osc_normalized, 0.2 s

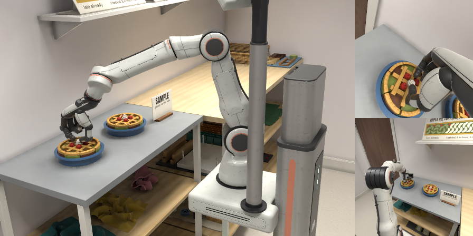R 620 257 924, 0 0 -100, 100 0 0, 12, tips 24 43 155, 25 91 157, 9 62 105, -14 58 93, -30 56 84. Base. Camera -468 1327 1564, 48 -80 -35, -86 -50 -4

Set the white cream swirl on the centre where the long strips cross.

[-0.002, 0.003, 0.049, 0.000, 0.000, 0.000, 0.68, 0.000, -0.053, 0.000, -0.006, 0.048, -0.005, 0.000, 0.000, 0.000, 0.000, 0.000, 0.000, 0.005, -0.008, 0.008, 0.000, 0.000, 0.000]
